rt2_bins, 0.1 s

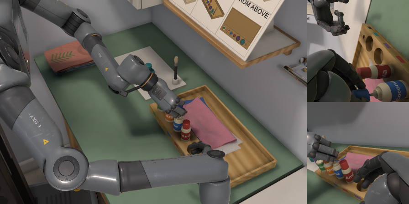R 527 -326 143, -42 67 -61, 85 52 0, 53, tips 17 12 124, 27 81 125, 6 81 125, -13 40 67. L 566 -128 140, 64 18 -75, -24 97 2, 15, tips 18 -30 123, 25 -60 125, 6 -61 125, -14 -43 56. Camera 261 -930 991, 19 70 -69, 96 -27 -1

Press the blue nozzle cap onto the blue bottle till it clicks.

0 128 128 128 128 128 128 115 128 128 128 128 128 128 128 128 128 128 128 128 128 128 126 128 128 128 254 128 128 128 128 128 128 128 128 128 128 128 128
